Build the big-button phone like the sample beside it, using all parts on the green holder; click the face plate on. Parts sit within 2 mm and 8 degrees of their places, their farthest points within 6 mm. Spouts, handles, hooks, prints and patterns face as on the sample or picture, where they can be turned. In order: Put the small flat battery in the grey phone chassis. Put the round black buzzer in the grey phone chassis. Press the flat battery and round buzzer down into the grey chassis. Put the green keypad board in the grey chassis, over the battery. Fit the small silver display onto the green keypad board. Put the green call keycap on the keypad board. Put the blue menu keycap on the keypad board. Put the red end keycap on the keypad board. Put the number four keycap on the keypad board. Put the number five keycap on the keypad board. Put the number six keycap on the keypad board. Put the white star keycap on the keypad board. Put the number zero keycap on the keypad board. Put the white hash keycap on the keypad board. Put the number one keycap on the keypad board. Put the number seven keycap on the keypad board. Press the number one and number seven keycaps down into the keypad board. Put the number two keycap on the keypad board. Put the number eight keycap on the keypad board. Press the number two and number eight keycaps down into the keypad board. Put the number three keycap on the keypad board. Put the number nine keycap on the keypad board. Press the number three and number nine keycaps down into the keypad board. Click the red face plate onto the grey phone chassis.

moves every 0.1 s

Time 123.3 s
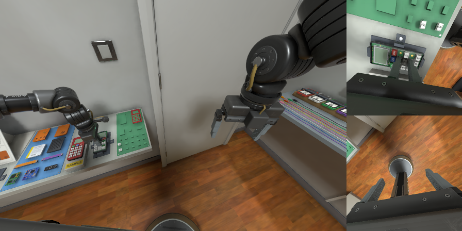C544 R545572301500600500600500493110e606491287 L398639339500600500535501406020e362543298

L499512500
hold
hold
L499505499
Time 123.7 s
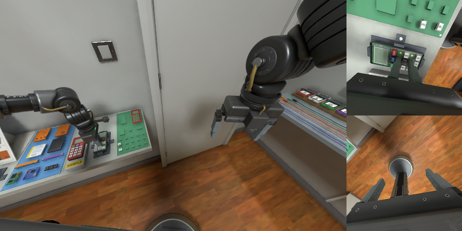C544 R545572301500600500600500493110e606491287 L397640340499600501535501406020e362544298

L500499499
L500496499
L502494499
L514493500
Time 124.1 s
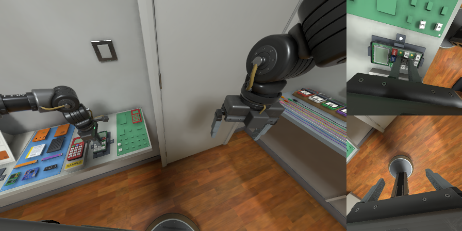C544 R545571301500600500600500493110e606491286 L398638339500600500535500406020e362543297

L528494502
L540500505
L546507506e528500529
L544513505e530503529
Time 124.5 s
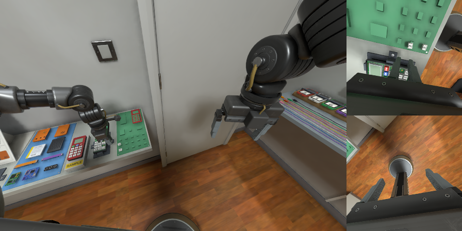C544 R545572301500600500600500493110e606491286 L415639341499600500534500406020e370543306

L535515504
L520512502
L507507500500500499500
L500504499
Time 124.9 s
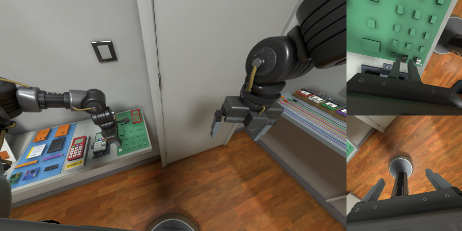C544 R545572301500600500600500493110e606492287 L422644341500600500535500406020e377545312

hold
hold
hold
L500500501500496500500
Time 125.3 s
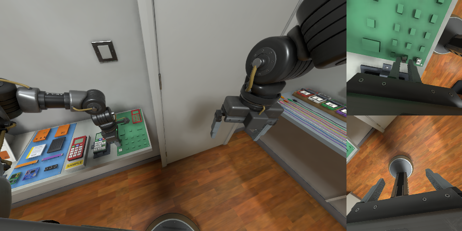C544 R545572301500600500600500493110e606492287 L422644341500600500535500406020e377546312

L500501501500493500500
L499504500500494500500
L499505500
hold
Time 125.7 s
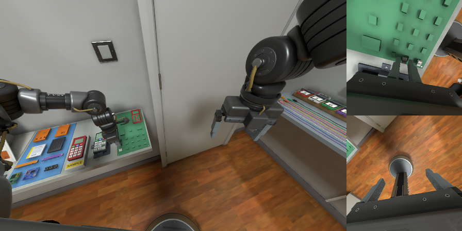C544 R545572301500600500600500493110e606492287 L422646342500600500541500409020e377547312

hold
hold
L501500499500500500487
hold
L500500500
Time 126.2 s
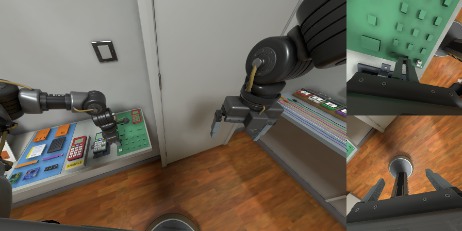C544 R545572301500600500600500493110e606492287 L422646341500600500541500409010e377547312

hold
hold
hold
L500497500500500500490
L500492500
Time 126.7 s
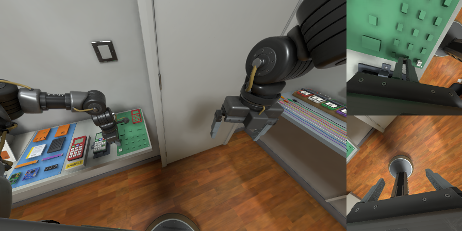C544 R545572301500600500600500493110e606492287 L422645342500600500541500409010e377547312

L489485501500501500500
L470478503500503500500
L455479505500504500500
L448487505500505500500
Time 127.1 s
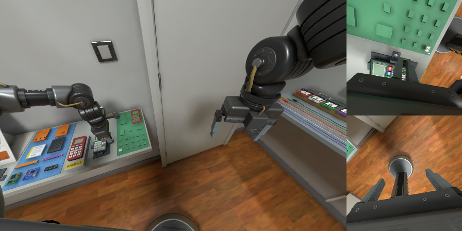C544 R545572301500600500600500493110e606492287 L409637343500600500537500407010e370543306

L459497504500504500500e482496481
L479503502
L496505501500501501500
hold
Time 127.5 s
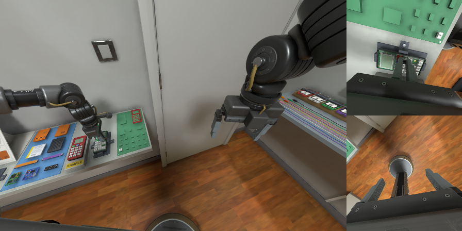C544 R545572301500600500600500493110e606491287 L401638344500600500534500406010e366542301

hold
hold
hold
hold
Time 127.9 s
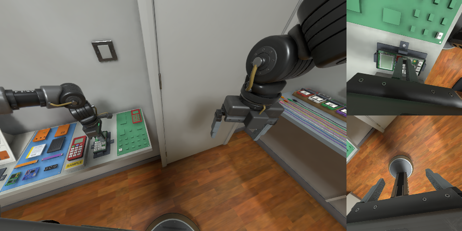C544 R545572301500600500600500493110e606491287 L401638344500600500534500406010e366542302

hold
L500502500
L499504500
L499505499
